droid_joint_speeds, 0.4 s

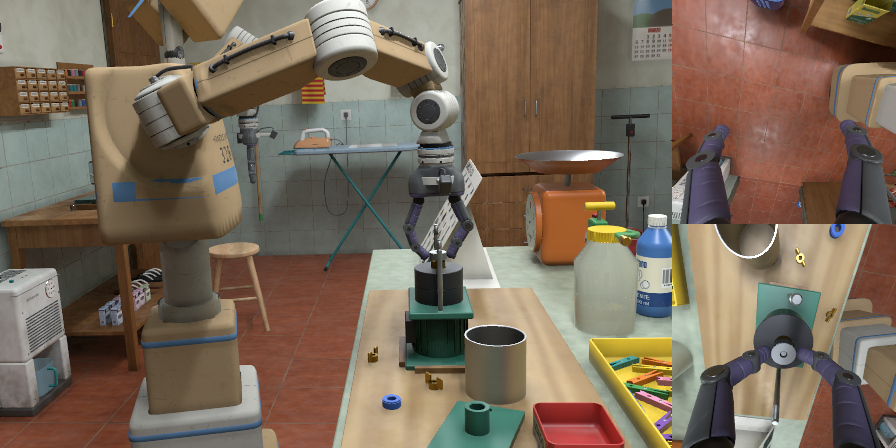R joints 114 29 -120 86 -73 21 -27, 446 -287 199, 0 0 -100, -99 15 0, 29, tips 0 -23 146, 0 22 146. L joints -40 138 -81 79 49 42 -134, 166 714 232, 0 0 -100, 0 -100 0, 126, tips 0 75 146, 0 -74 147. Torso joints 539. Base. Camera 117 -1365 470, 14 97 -19, 99 -15 -5

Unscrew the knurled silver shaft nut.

[0.01, 0.00, -0.01, 0.02, 0.01, 0.00, 2.07, 0.80, 0.000, 0.010, 0.000, 0.000, -0.009, 0.000, 0.00, 0.00, 0.00, 0.00, 0.00, 0.00, 0.00, 0.00, 0.000, 0.000, 0.000, 0.000, 0.000, 0.000, 0.000, 0.000, 0.000, 0.000]
